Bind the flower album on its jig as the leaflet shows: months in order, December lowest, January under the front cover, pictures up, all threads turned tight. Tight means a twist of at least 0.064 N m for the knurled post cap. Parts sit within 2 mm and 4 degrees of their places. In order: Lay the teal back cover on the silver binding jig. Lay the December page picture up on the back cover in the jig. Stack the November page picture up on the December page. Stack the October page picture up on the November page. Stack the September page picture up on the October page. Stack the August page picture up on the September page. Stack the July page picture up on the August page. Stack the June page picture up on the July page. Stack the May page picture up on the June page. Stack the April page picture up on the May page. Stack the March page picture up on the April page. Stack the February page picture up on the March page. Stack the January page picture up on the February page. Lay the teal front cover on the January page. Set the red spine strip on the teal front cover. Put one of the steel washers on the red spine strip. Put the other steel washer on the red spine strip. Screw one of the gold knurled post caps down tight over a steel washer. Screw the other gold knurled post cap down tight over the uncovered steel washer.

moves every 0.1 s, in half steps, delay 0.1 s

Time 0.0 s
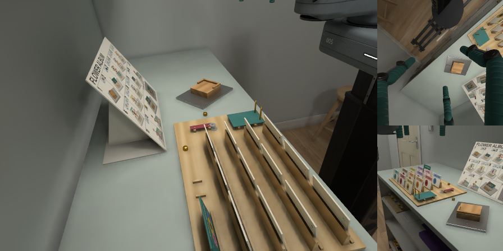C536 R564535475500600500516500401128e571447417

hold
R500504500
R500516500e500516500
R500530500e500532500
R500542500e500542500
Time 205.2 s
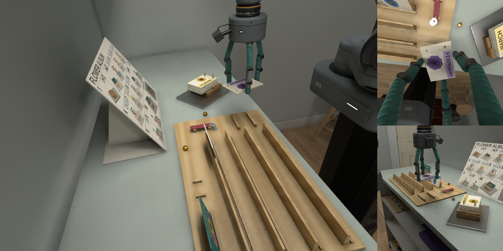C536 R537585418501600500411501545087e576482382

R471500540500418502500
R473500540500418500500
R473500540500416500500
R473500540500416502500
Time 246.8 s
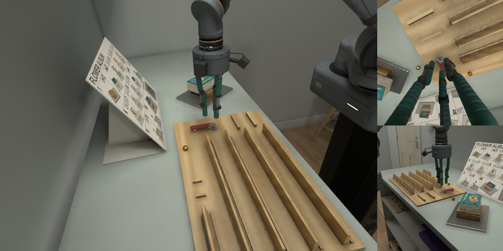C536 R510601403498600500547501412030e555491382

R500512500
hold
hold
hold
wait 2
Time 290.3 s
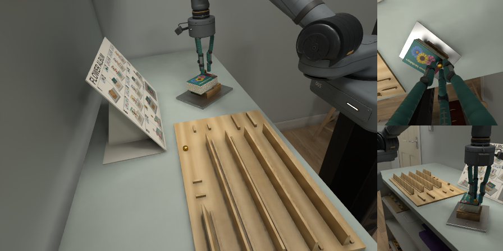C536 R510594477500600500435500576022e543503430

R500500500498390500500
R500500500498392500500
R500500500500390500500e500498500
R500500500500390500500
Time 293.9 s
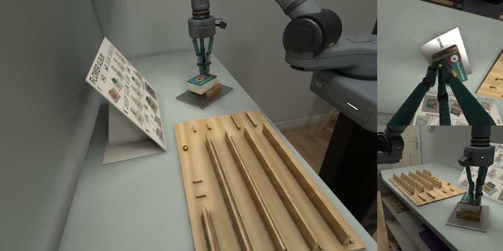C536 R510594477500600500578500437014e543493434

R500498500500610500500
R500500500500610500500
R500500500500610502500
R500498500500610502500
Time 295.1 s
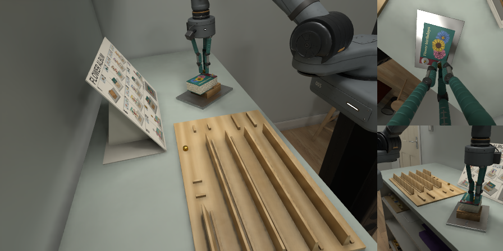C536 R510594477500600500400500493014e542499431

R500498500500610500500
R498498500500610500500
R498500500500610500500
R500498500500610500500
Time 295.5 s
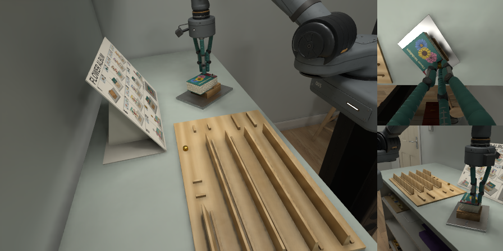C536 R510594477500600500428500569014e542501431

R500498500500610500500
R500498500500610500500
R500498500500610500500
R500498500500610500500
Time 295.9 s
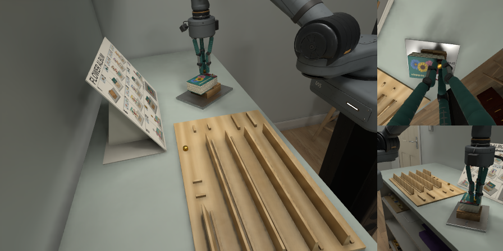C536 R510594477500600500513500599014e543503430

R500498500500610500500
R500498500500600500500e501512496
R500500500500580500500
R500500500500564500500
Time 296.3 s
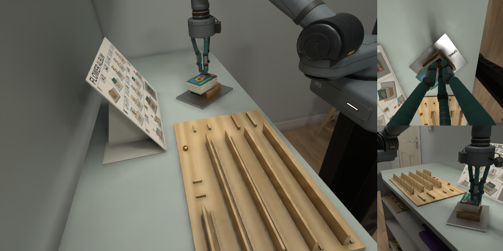C536 R510594477500600500579500562014e543505429

R500498500500558500500e501524494
R500498502500538500500e501532496
R500500500500514502500
hold
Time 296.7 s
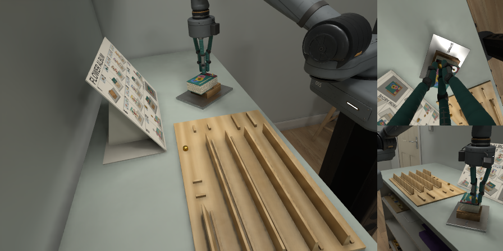C536 R510595477500600500595500531014e543510428

R500498500500500500500
R500498500500500500510
R500498500500500500508
hold
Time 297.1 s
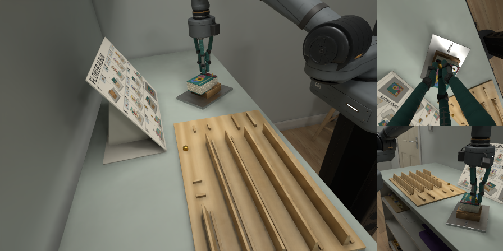C536 R510594477500600500595500531015e543510428

hold
R500502500500496500500
R500502500500462500500
R500500500500420500500
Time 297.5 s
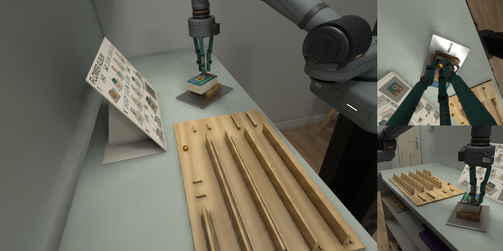C536 R510594477500600500595500532022e543509428

R500500500500396500500
R500500498500390500500
R500500500500390500500
R500500500500390500500
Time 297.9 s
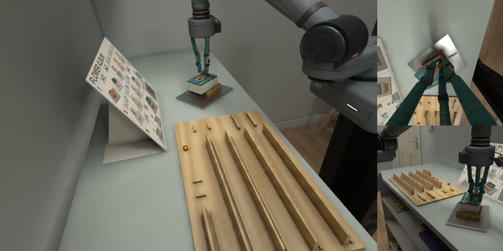C536 R510594477500600500552500586022e543507429

R500500500500390500500
R500500500500390500500
R502500500500390500500e500494502
R500500500500390500500
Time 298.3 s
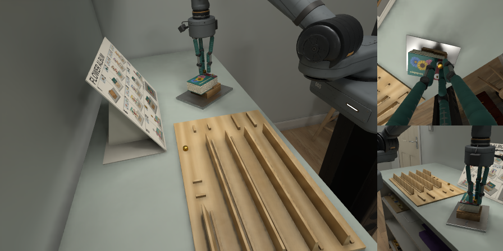C536 R510594477500600500471500596022e543504430

R500500500500390500500
R500500500500390500500
R500500500500390500500
R500500500500390500500
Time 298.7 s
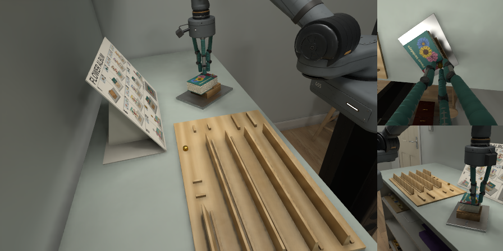C536 R510594477500600500410500543022e543502430

R500498500500390500500
R500500500500390500500
R500500500500390500500e500496502
R500500500500390500500
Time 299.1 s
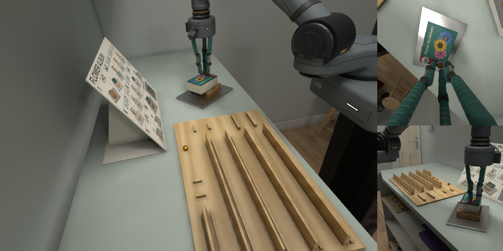C536 R510594477500600500412500453022e543500431

R500500500500390498500
R500500500500390498500
R500500500500390500500
R500500500500390500500
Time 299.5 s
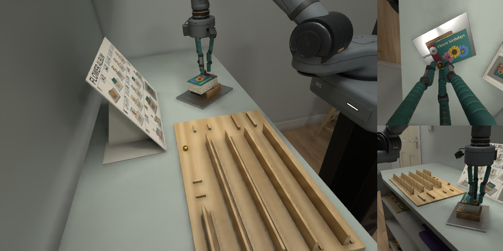C536 R510594477500600500476501403022e543497432

R500500498500390500500
R500500500500390498500
R500500502500390498500
R500500500500390500500e500498502
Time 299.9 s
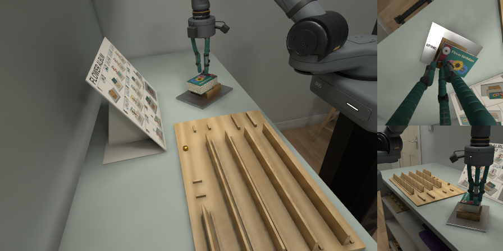C536 R510594477500600501547501411022e543496433

R500500500498390500500
R502500498500392500500
R500500500500414500500
R500500500500442500500
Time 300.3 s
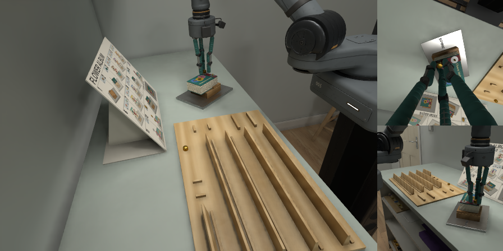C536 R510594477500600500598500482022e543494434

R500500500500456500500
R500500500500460500500
R498500500500460500500
R500500500500468500478e504484514
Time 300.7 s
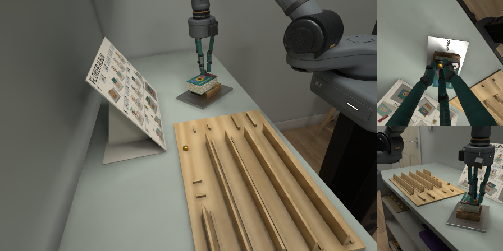C536 R510594477500600500599500517022e543494434

R500500500500484500500
hold
hold
hold
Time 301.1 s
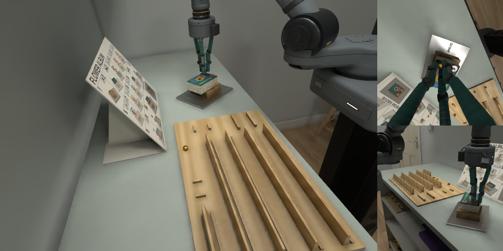C536 R510594477500600500596500528015e543492436

hold
hold
hold
R500500500500520500500
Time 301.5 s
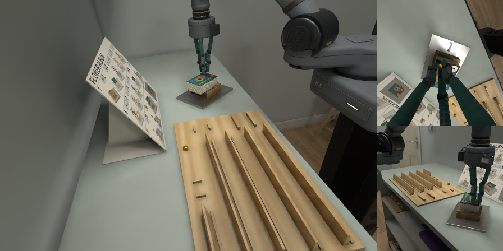C536 R510594477500600500596500528014e543492436

R500500500500564500500
R500500500500598500500
R500500500500608500500
R502500500500610500500
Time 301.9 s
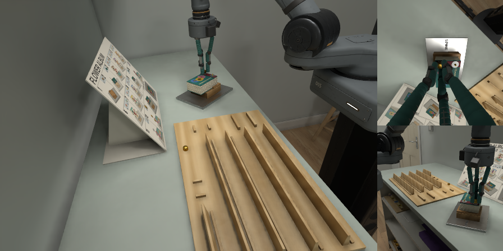C536 R510594477500600500597500476014e543493435

R502500500500610500500
R500500500500610500500
R500500500500610500500
R500500500500610500500
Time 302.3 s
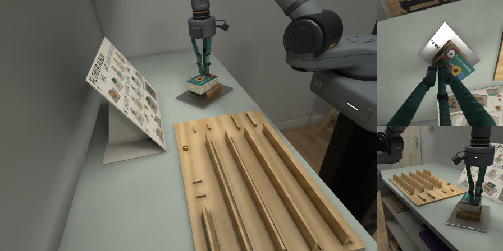C536 R510594477500600500556500417014e543494434

R500500500500610500500
R500500500500610502500
R500500500500610502500
R500500500500610500500
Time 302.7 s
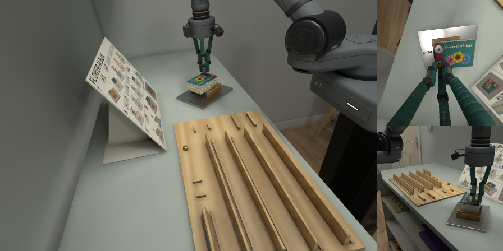C536 R510595477500600500467500406014e543496433

R498500500500610500500e499512492
R498500500500610500500
R500500500500610502500
R500500500500610502500
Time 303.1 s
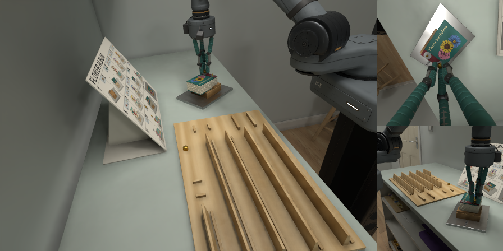C536 R510595477500600500408500461014e542498432

R500500500500610500500
R500498500500610500500
R500500500500610500500
R500500500500610500500
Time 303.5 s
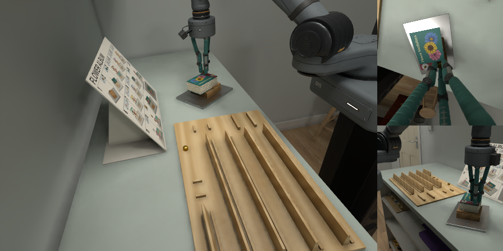C536 R510595477500600500405500532014e542499431

R498498500500610500500e501516492
R498498500500610500500
R500500498502610500500
R500500500500610500500
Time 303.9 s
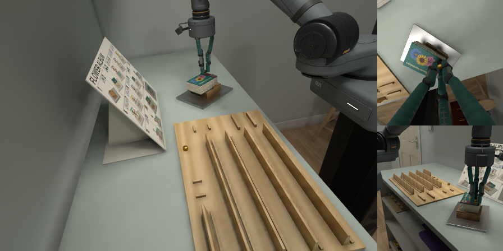C536 R510595477500600500460500592014e542502431

R500500500500610500500
R500500500500610500500
R500498500500610500500
R500500500500600500500
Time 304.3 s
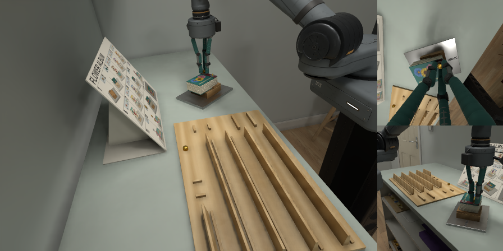C536 R510595477500600500541500591014e543504430

R500500500500580500500
R500498500500564500500
R500498500500558500500e501520496
R500498500500542500500e503534492
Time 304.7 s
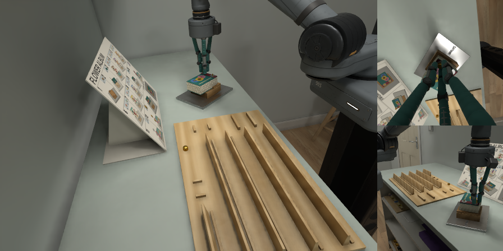C536 R510595477500600500587500549014e543505429

R500498500500520500500
R500500500
hold
hold
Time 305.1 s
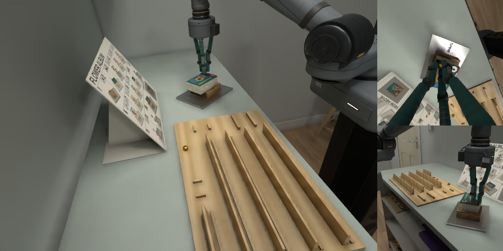C536 R510595477500600500595500531014e543510428

R500500500500500500510
R500500500500500500508
hold
hold
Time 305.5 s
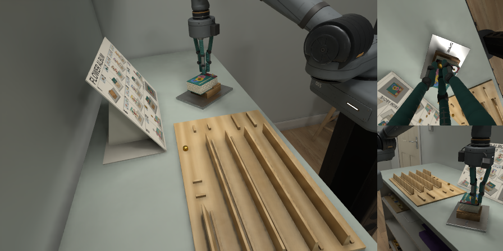C536 R510595477500600500595500531019e543510428

R500500500500474500500
R500500500500430500500
R500500500500400500500
R500498500500392500500
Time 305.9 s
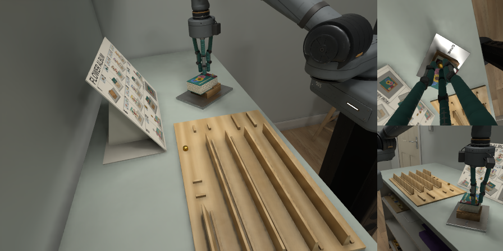C536 R510595477500600500585500553022e543509429

R500500500500390500500
R500500500500390500500
R500500500500390500500
R500500500500390500500
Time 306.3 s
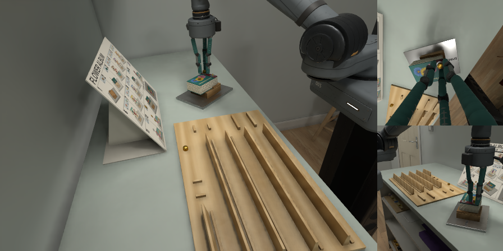C536 R510595477500600500519500598022e543506429

R500500500500390500500e500498500
R500500500500390500500
R500500500500390500500
R500500500500390500500
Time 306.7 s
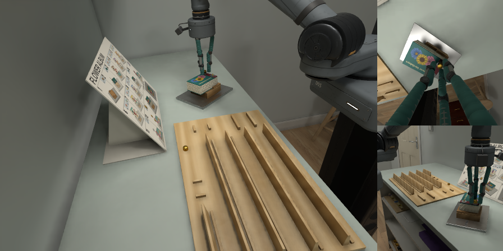C536 R510595477500600500432500573022e543504430

R500500500500390500500
R500498500500390500500
R500500500500390500500
R500500500500390500500
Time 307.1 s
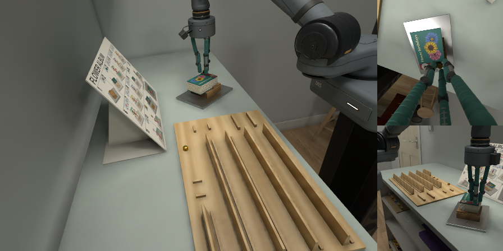C536 R510594477500600500400500509022e543502430

R500500500500390498500
R500500500500390498500
R500500500500390500500
R500500500498390500500
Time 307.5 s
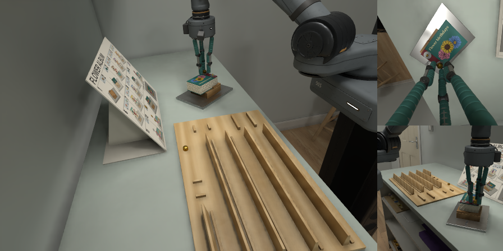C536 R510595477500600501426501432022e542499431

R500500500498390500500e501498506
R500500500500390500500
R500500498500390500500
R500500500500390498500
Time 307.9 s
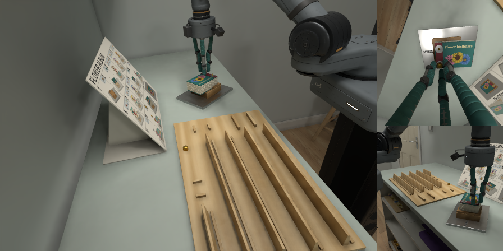C536 R510594477500600500511500401022e543497432

R502500502500390498500
R500500502500390500500
R500500500500390500500
R500500500500390500500
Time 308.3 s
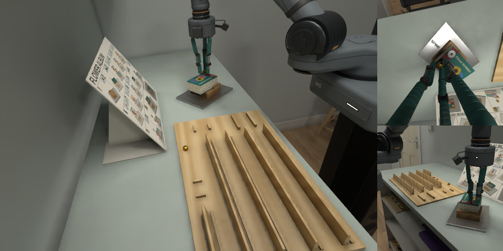C536 R510594477500600500574500433022e543496433

R500500500500406500500
R500500500500434500500
R500500500500454500500e500502498
R500500498500460500500
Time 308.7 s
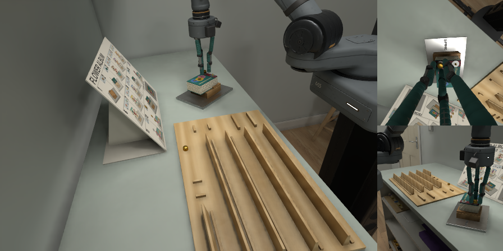C536 R510594477500600500600500495022e543494434

R500500498500462500500
R500500500500464500478e504482514
R500500502500478500500
hold
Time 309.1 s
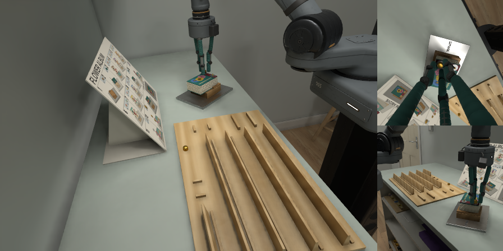C536 R510594477500600500596500527019e543492436

hold
R500500498500500500500
hold
R500500500500508500500
